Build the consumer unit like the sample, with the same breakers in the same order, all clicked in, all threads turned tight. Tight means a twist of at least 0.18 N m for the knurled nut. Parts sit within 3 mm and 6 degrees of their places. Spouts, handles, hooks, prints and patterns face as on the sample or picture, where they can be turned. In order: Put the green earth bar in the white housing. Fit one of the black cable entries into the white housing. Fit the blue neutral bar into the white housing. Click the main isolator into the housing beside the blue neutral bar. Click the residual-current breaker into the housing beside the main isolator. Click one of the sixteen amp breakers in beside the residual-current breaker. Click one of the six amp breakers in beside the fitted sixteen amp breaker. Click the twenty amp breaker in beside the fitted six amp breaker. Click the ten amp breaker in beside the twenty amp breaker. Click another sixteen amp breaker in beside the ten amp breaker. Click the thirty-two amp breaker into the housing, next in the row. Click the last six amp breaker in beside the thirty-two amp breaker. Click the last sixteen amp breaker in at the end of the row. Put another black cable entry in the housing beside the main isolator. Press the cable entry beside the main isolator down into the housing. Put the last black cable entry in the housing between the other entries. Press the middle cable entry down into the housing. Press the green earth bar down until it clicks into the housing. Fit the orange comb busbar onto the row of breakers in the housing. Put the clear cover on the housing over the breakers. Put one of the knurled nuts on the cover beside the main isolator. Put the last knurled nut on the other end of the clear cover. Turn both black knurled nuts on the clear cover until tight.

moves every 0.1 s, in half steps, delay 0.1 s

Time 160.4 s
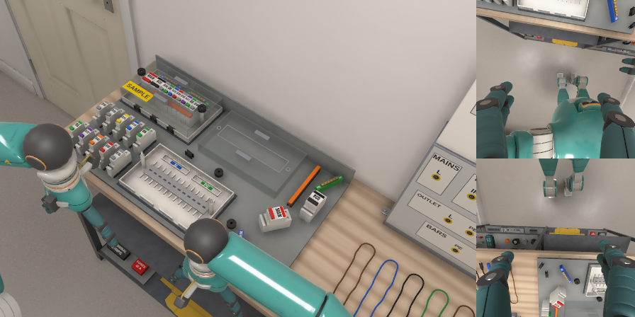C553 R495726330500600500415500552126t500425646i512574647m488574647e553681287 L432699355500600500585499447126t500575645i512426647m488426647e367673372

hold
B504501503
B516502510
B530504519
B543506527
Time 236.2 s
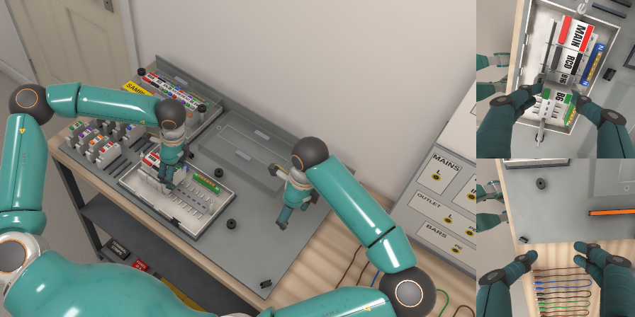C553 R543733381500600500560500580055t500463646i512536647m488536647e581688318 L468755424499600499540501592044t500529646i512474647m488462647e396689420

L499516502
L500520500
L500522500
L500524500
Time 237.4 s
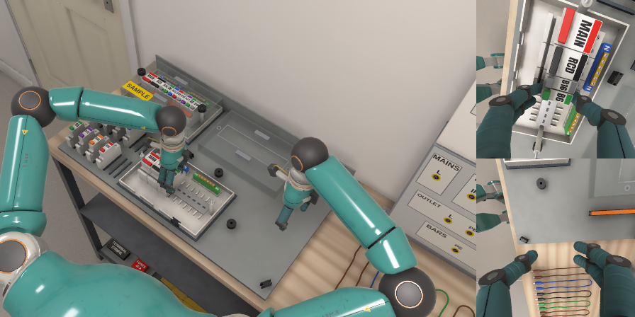C553 R543733381500600500560500580055t500463646i512536647m488536647e581688318 L468760424499600500540500592044t500529647i512475647m488462647e396692421

L499506502
L499502502t500497498i500502498
L502498501t500494496i500502495
L502498501t500492494i500500496
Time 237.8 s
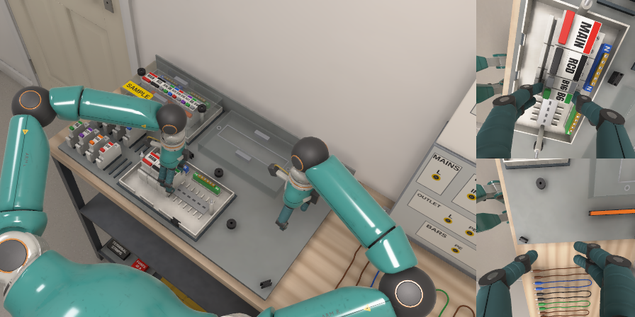C553 R543733381500600500560500580055t500463646i512536647m488536647e581688318 L468760424498600499540502592045t500530646i512474648m488462647e396692421

Lt500490494i500504495
Lt500489495i500509495
Lt500488497i500514496
Lt500491499i500512498
L499496497t500497500i500504500
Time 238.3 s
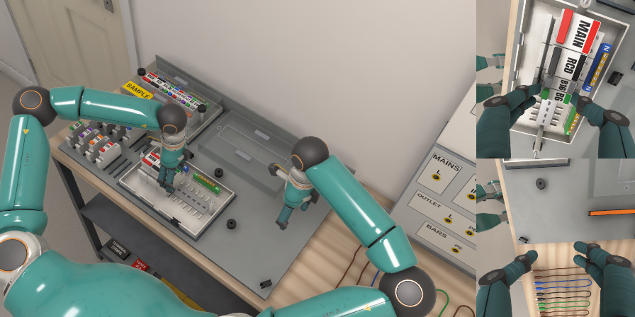C553 R543733381500600500560500580055t500463646i512536647m488536647e581688318 L468760425498600499540502592043t500528643i512473645m488462647e396692421

L499498497t500501500i500499500m500499500
Lt500502499i500497500m500497500
L500498500t500503499i500496500m500496500
L500488500t500503499i500495500m500496500
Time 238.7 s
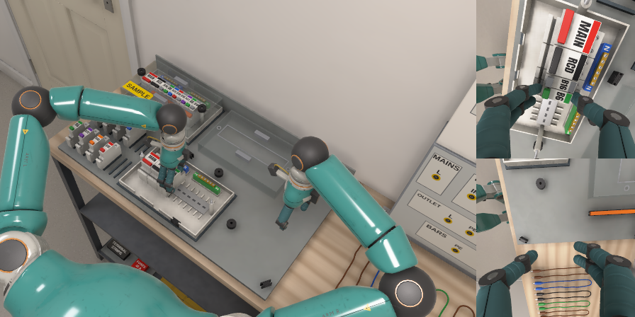C553 R543733381500600500560500580055t500463646i512536647m488536647e581688318 L468760424498600499540502592048t500531644i512471646m488460647e396692421

L499474502m500499500
L492460509t500505501i500495500m500502500
L484454521t500505502i500495501m500504500
L467460543t500505502
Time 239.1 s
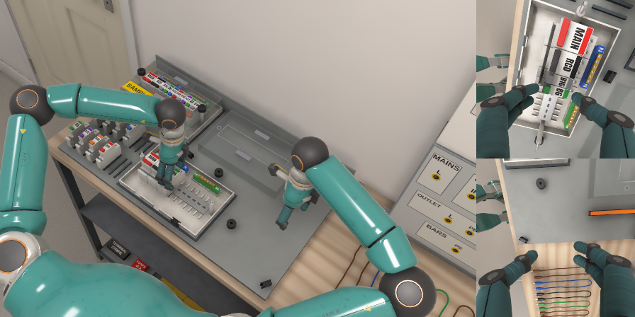C553 R543733381500600500560500580055t500463646i512536647m488536647e581688318 L467753426498600499540502592056t500535644i512466646m488459647e394689419

L449470567e459494493
L437482583
L431492589501500498500i500499500
L429498592
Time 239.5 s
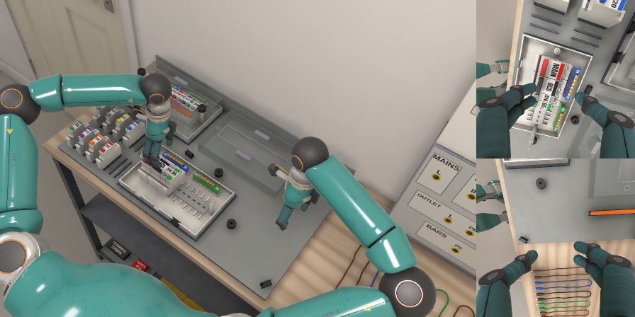C553 R543733381500600500560500580055t500463646i512536647m488536647e581688318 L455747441499600499540502592059t500539645i512463646m488461647e384690418

L430498590
L433502585
L439506580
L454514561
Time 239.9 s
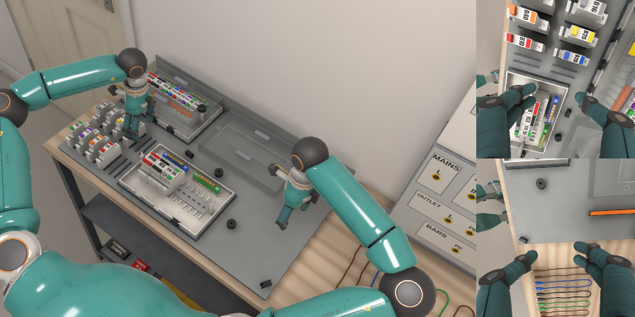C553 R543733381500600500560500580055t500463646i512536647m488536647e581688318 L441747458500600499540501592060t500539645i512462646m488461647e380693419

L472522539
L488526518e497506501
L497524505e496504500
L500514500e497500498
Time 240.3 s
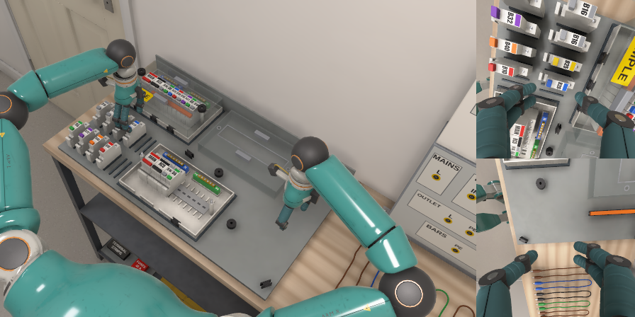C553 R543733381500600500560500580055t500463646i512536647m488536647e581688318 L434752468499600499540501592060t500539645i512462646m488461647e379696419

L500506500e498500499
hold
hold
hold
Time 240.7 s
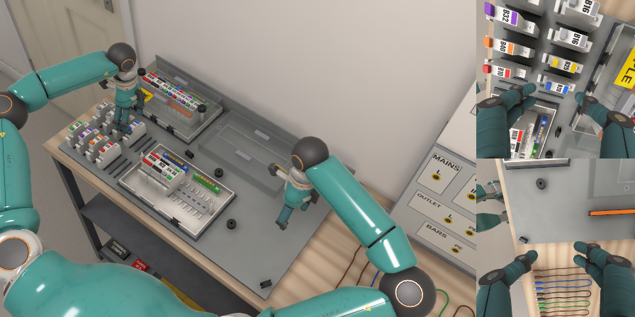C553 R543733381500600500560500580055t500463646i512536647m488536647e581688318 L434753468499600499540501592060t500539645i512462646m488461647e379696419

L501508498501500498500
L501516498
L500526500
L500532500
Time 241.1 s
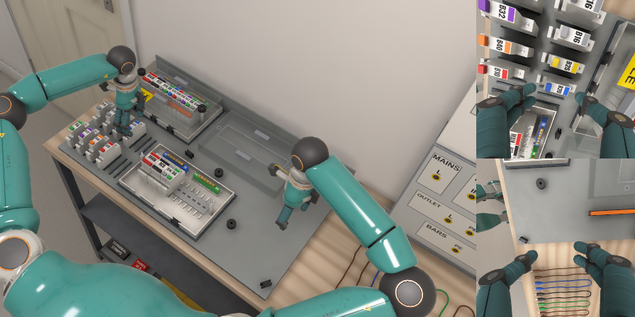C553 R543733381500600500560500580055t500463646i512536647m488536647e581688318 L434757467500600500540500592060t500539645i512462646m488461647e378697420

L500528500
L500520500
L500510500
hold
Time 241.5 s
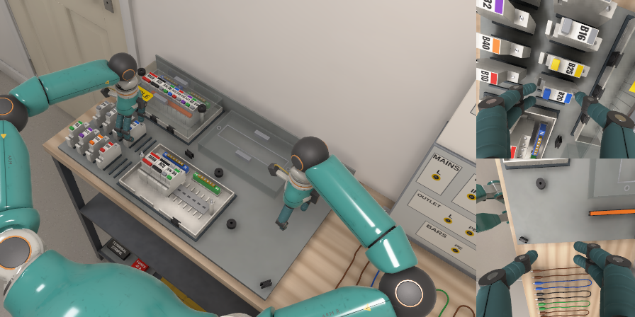C553 R543733381500600500560500580055t500463646i512536647m488536647e581688318 L434761468500600500540500592060t500539645i512462646m488461647e377699420

hold
Lt500490500i500510500
Lt500488500i500515500
hold
hold
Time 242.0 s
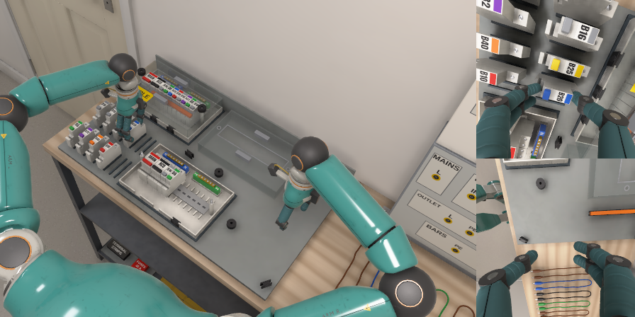C553 R543733381500600500560500580055t500463646i512536647m488536647e581688318 L434761468500600500540500592046t500530646i512473647m488461647e377699420

Lt500494500i500507500
Lt500492499i500511499
L500502500t500490499i500514498
Lt500489497i500517496
Lt500488496i500520494
Lt500487495i500522492
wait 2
L500488500
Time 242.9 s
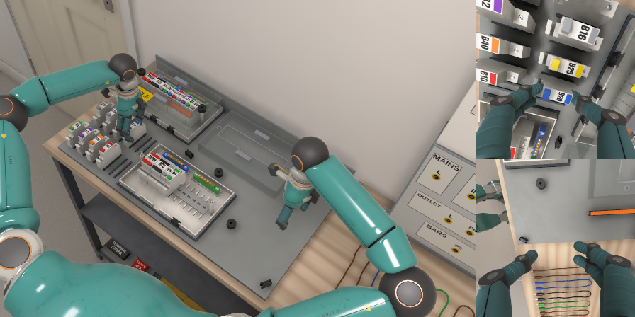C553 R543733381500600500560500580055t500463646i512536647m488536647e581688318 L434762468500600500540500592044t500529645i512475647m488461647e378699420

L501470498
L507444493
L514426485
L525426469
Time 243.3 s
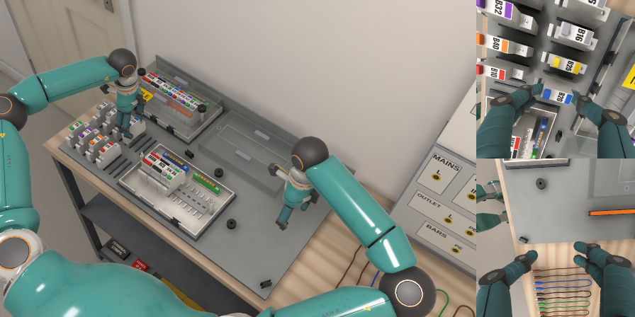C553 R543733381500600500560500580055t500463646i512536647m488536647e581688318 L435753466500600500540500592044t500529645i512475647m488461647e378695419

L538434453
L553444437e518466490
L563454424e525464490
L570466414
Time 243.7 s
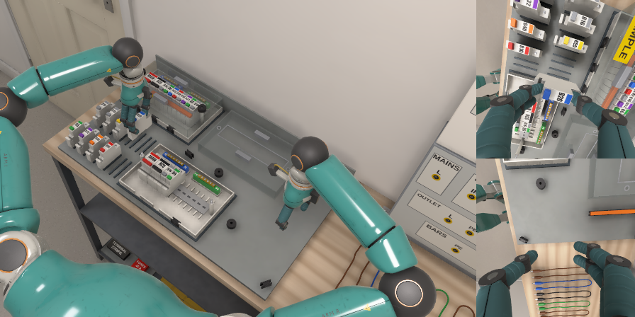C553 R543733381500600500560500580055t500463646i512536647m488536647e581688319 L445739455500600500540500592044t500529645i512475647m488461647e382688417

L574476407
L575482406
L575484406
L569492416
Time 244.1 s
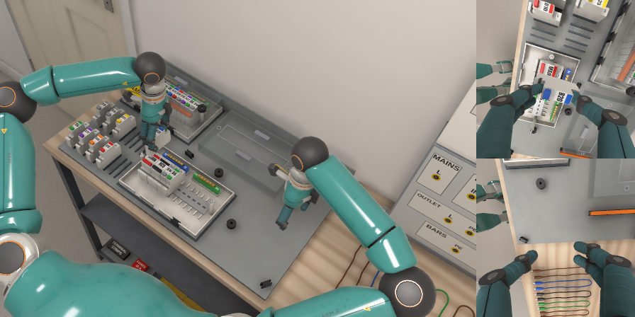C553 R543733381500600500560500580055t500463646i512536647m488536647e581688319 L459734437500600500540500592044t500529645i512475647m488461647e389684416

L556502431e545482493
L535518456
L517532478
L505548492
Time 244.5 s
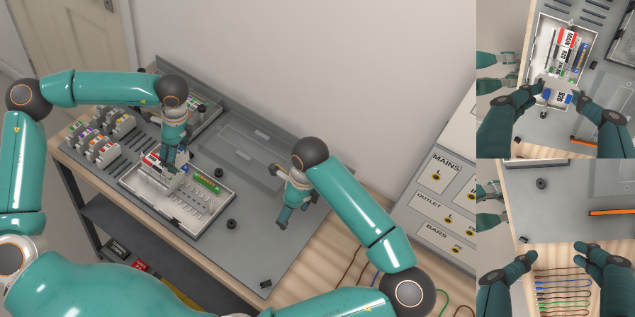C553 R543733381500600500560500580055t500463646i512536647m488536647e581688318 L472736422500600500540500592044t500529645i512475647m488461647e399682416

L501558498
L500562500
L500558500
L500544500
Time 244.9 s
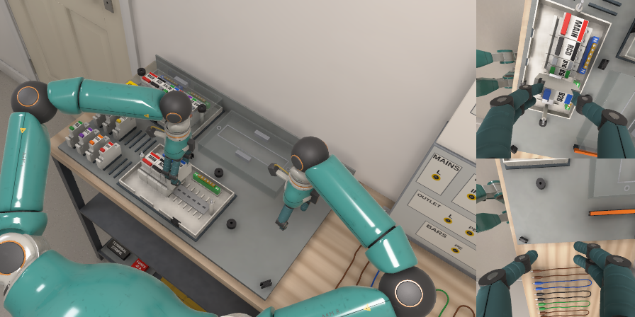C553 R543733381500600500560500580055t500463646i512536647m488536647e581688318 L473749421500600500540500592044t500529645i512475647m488461647e399687419

L500530500
L500516500
L499508502
hold
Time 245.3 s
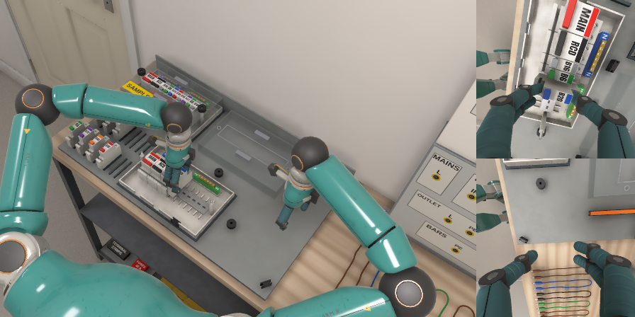C553 R543733381500600500560500580055t500463646i512536647m488536647e581688318 L473755421500600500540500592044t500529645i512475647m488461647e399689419

hold
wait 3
L497500501499500502500
L494500501499498502500
L494508501
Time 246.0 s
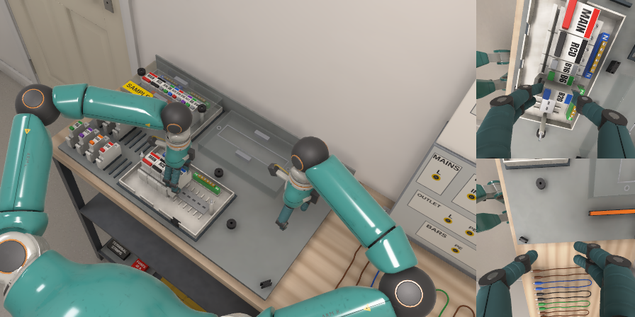C553 R543733381500600500560500580055t500463646i512536647m488536647e581688318 L472755421499600499539501592044t500529645i512475647m488461647e399689420

L497514501
L500520500
L500524500
L500524500
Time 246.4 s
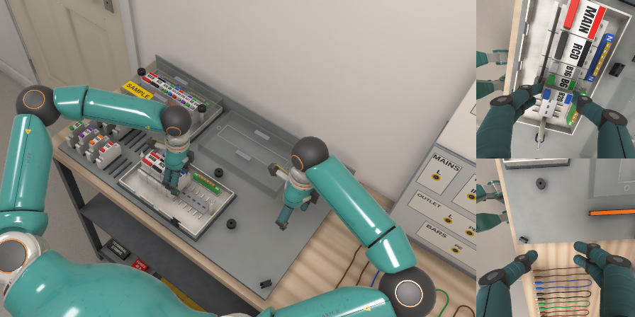C553 R543733381500600500560500580055t500463646i512536647m488536647e581688318 L472759422499600499539501592044t500529645i512475647m488461647e399691420

L500522500e503506502
L498526499t500497501i500503500e503506502
L498530499497500501500t500496501i500504500e502510504
Lt500494501i500506500
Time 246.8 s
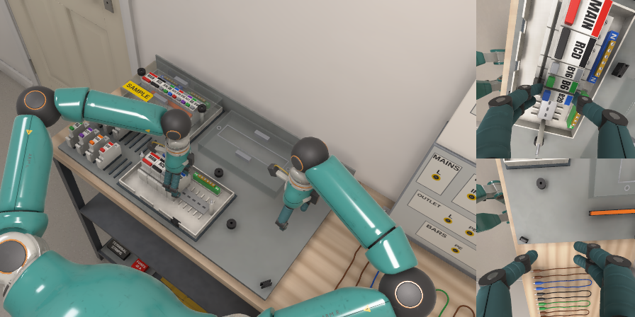C553 R543733381500600500560499580055t500463646i512536647m488536647e581688318 L472761422500600500539500592044t500529645i512474646m488461647e399691420

L498528499t500492501i500508500
Lt500490501i500511500
L498526499t500490500i500514500
L498518496
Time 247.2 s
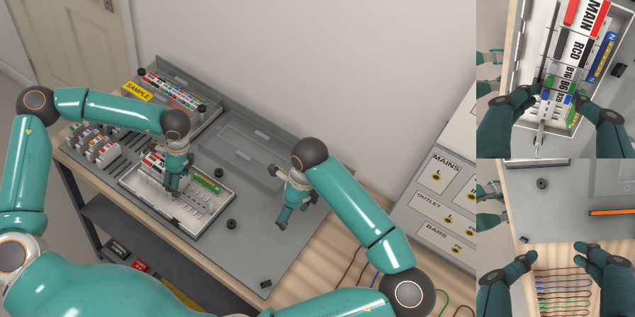C553 R543733381500600500560500580055t500463646i512536647m488536647e581688318 L472760422500600501539499592043t500528647i512474647m488461647e399691420

L498508496
L498502499
L498500499t500497496i500505496
L499500497t500496494i500505495
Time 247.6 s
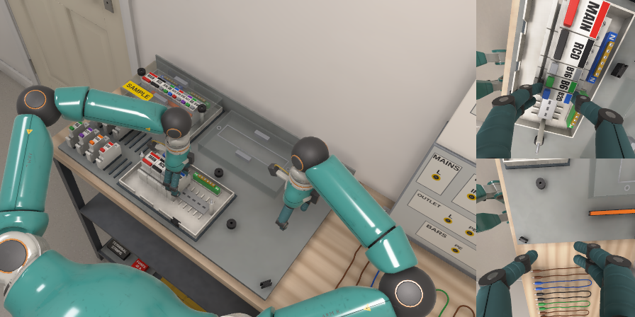C553 R543733381500600500560500580055t500463646i512536647m488536647e581688318 L472760422499600499539501592045t500530647i512474649m488461647e399691420

Lt500494492
Lt500490493i500508494
Lt500487496i500511496
Lt500490499i500509498
Lt500497500i500503500
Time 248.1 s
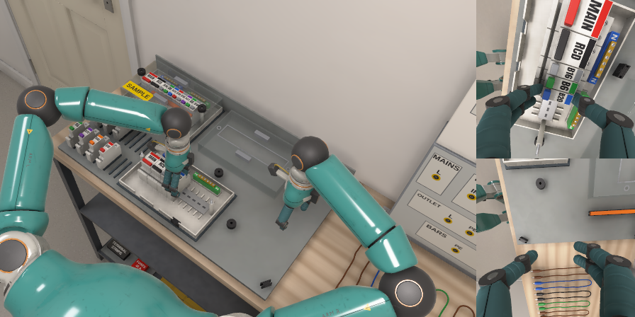C553 R543733381500600500560500580055t500463646i512536647m488536647e581688318 L472761422499600499539502592044t500529642i512474645m488461647e399691420

L501498498t500502500i500499501m500499500
Lt500503500i500498500m500497500
L500498500t500503500i500497500m500496500
L497488501t500503500i500497500m500497500
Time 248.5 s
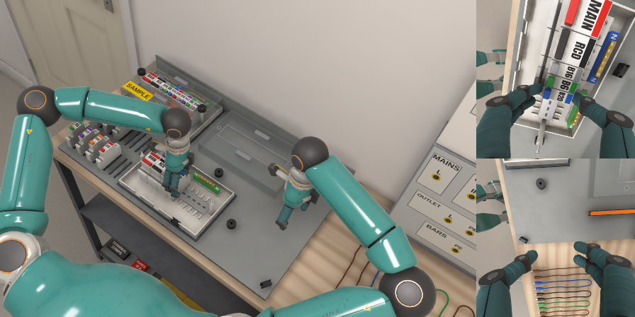C553 R543733381500600500560500580055t500463646i512536647m488536647e581688318 L472760421499600499539501592050t500533643i512472646m488459647e399691420

L493476503t500503500i500494500m500501500
L476464511t500504502i500492501m500503500
L455460521t500504502i500493501
R500500500 L431466534
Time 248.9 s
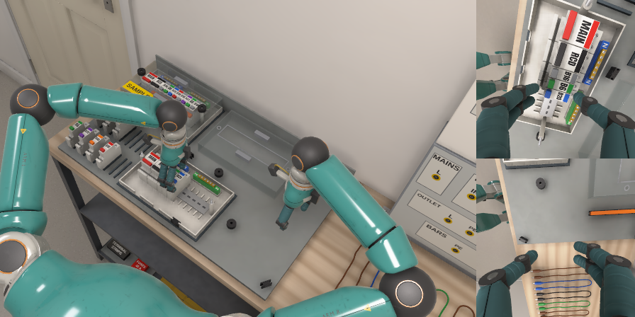C553 R543733381500600500560500580055t500463646i512536647m488536647e581688318 L466753424500600499539501592057t500537644i512465647m488461647e393689419

L410474544502502501500t500502501i500497500
L399484549e412500481
L399490549i500499500e414506478
L399490549e418512476
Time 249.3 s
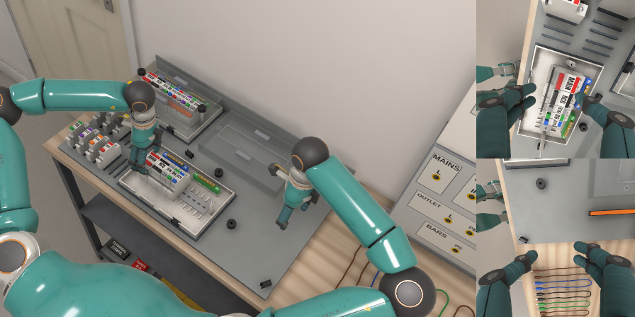C553 R543733381500600500560500580055t500463646i512536647m488536647e581688318 L445749434500600499540501592060t500539645i512462647m488461647e374689415

L399494549e425512473
L406496546e435510472
L416502541500502500500
L437512531
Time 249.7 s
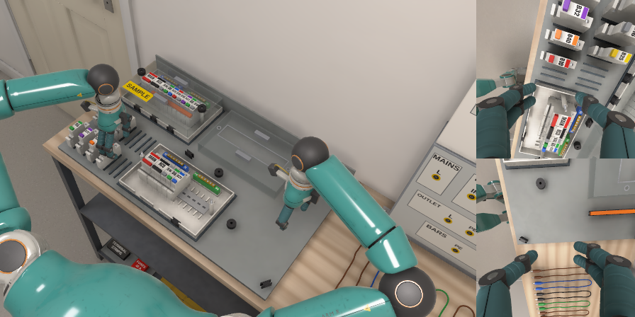C553 R543733381500600500560500580055t500463646i512536647m488536647e581688318 L424748444500600499540501592060t500539645i512462647m488461647e359692409

L459520519502500501500
L482524510
L496522502
L500514500
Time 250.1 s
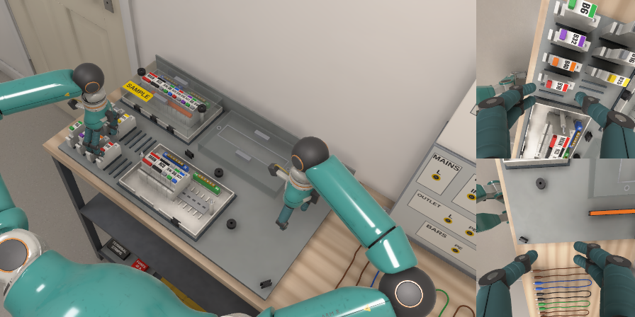C553 R543733381500600500560500580055t500463646i512536647m488536647e581688318 L419753446500600500540500592060t500539645i512462647m488461647e356695408

hold
hold
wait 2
L502508501
L501516503
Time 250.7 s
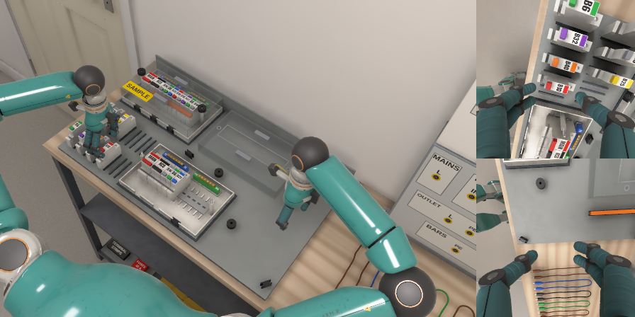C553 R543733381500600500560500580055t500463646i512536647m488536647e581688318 L419754446500600500540500592060t500539645i512462647m488461647e356695408

L499526502498500499500
L500534500
L500530500
L500520500
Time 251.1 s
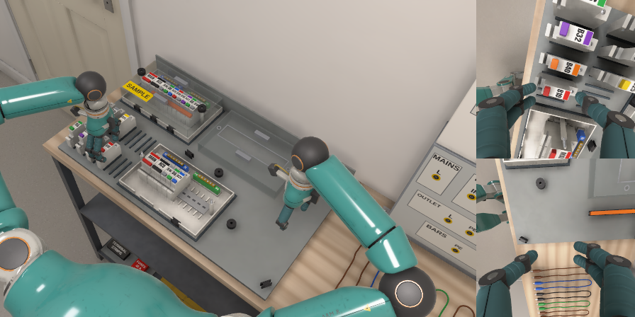C553 R543733381500600500560500580055t500463646i512536647m488536647e581688318 L419760447500600499540501592060t500539645i512462647m488461647e355697409

L500510500
L500504500
hold
hold
Lt500490500i500508500
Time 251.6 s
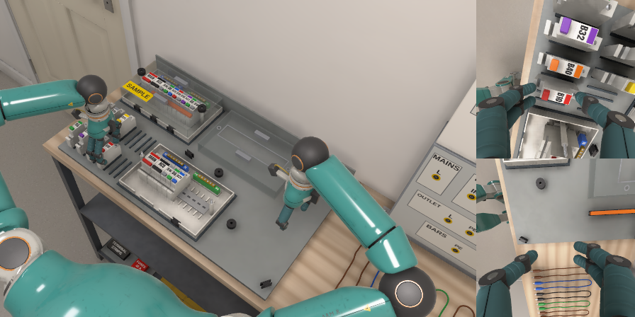C553 R543733381500600500560500580055t500463646i512536647m488536647e581688318 L419762447500600499540501592060t500539645i512462647m488461647e355697409

Lt500488500i500515500
hold
hold
Lt500495500i500507500
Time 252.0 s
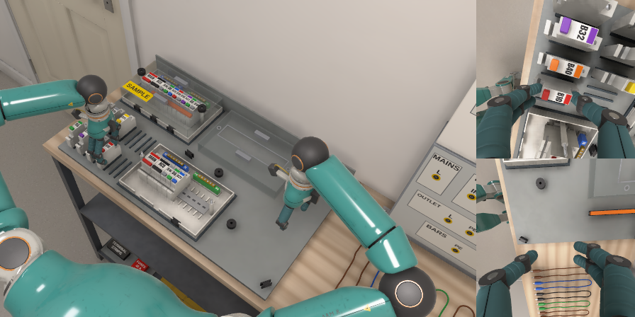C553 R543733381500600500560500580055t500463646i512536647m488536647e581688318 L419762447500600499540501592045t500529646i512473648m488461647e355697409

Lt500493499i500511498
Lt500491499i500514497
Lt500490498i500517496
Lt500488497i500519494
Lt500487496i500522492
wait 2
L500486500
L501470498
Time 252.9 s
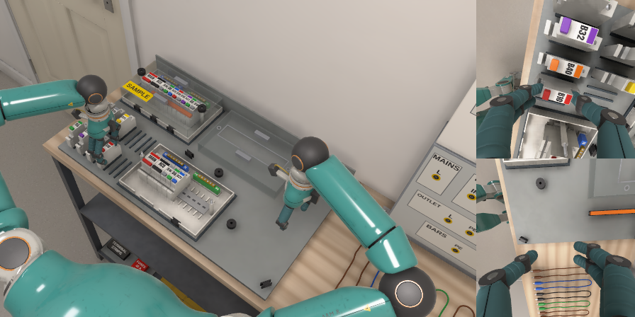C553 R543733381500600500560500580055t500463646i512536647m488536647e581688318 L419761447500600499540501592044t500529646i512475647m488461647e355697409

L508446495
L521428490e514470497
L541424481
L559432471
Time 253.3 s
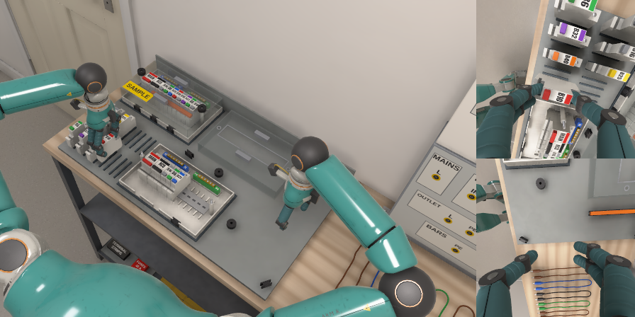C553 R543733381500600500560500580055t500463646i512536647m488536647e581688318 L423747444500600499540500592044t500529646i512475647m488461647e359692409

L580446461
L595456452
L606466447
L610476445e590468515
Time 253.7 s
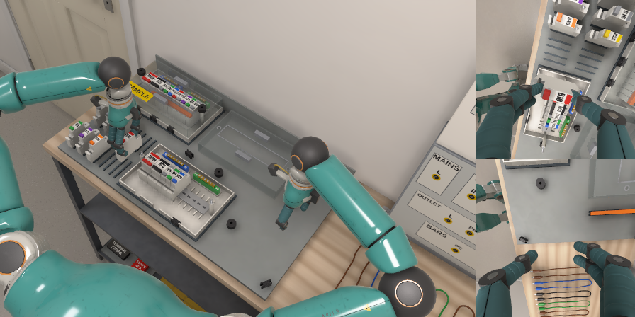C553 R543733381500600500560500580055t500463646i512536647m488536647e581688318 L444736434500600499540501592044t500529646i512475647m488461647e373686413

L612482444e596468510
L611486443500500500500e598474506
L600492448
L585500457
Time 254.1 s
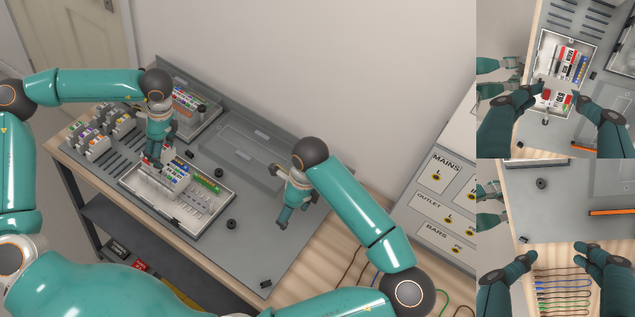C553 R543733381500600500560500580055t500463646i512536647m488536647e581688318 L468733422499600499540501592044t500529646i512475647m488461647e395680415

L556516472
L531532485
L510548495
L501558498
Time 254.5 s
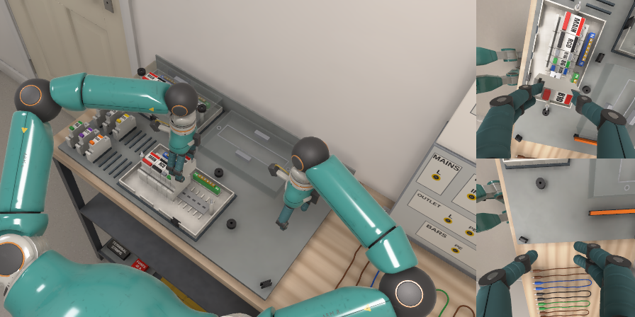C553 R543733381500600500560500580055t500463646i512536647m488536647e581688318 L476740418499600499540501592044t500529646i512475647m488461647e403682416

L499562502
L500560500
L500546500e501512506
L498530499
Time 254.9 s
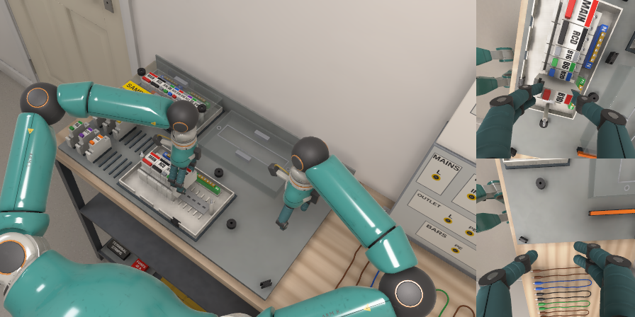C553 R543733381500600500560500580055t500463646i512536647m488536647e581688318 L476753418500600499540501592044t500529646i512475647m488461647e403687418

L498516499
L500508500
hold
hold
